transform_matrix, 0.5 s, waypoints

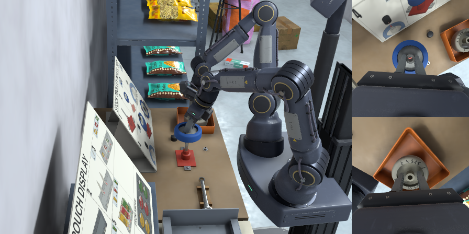R 303 -313 46, 0 0 -100, 62 -79 0, 35. L 390 -79 143, 26 -22 -94, -65 -76 0, 22. Camera 742 1247 1025, -19 -83 -52, -98 19 6
right matrix: 0.786 0.618 -0.002 0.303 0.618 -0.786 -0.001 -0.313 -0.002 -0.001 -1.000 0.046; gripper: 0.035
left matrix: 0.714 -0.650 0.262 0.390 -0.612 -0.760 -0.219 -0.079 0.341 -0.004 -0.940 0.143; gripper: 0.022

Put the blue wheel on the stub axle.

left matrix: 0.714 -0.649 0.262 0.392 -0.611 -0.760 -0.218 -0.080 0.341 -0.004 -0.940 0.123; gripper: 0.000
